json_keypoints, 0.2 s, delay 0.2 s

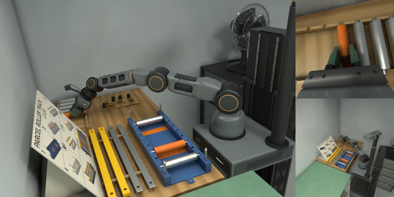R 694 -424 36, 70 -13 -71, -8 -99 10, 27. Base. Camera 691 813 616, -28 -86 -42, -94 34 -8
{"arm": {"points": [610.2, -409.0, 120.6, 695.5, -400.9, 33.4, 691.9, -447.2, 38.1]}, "base": [0.0, 0.0, 0.000]}

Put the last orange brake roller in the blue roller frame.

{"arm": {"points": [607.5, -396.7, 120.4, 691.3, -407.6, 34.6, 688.5, -427.3, 36.7]}}
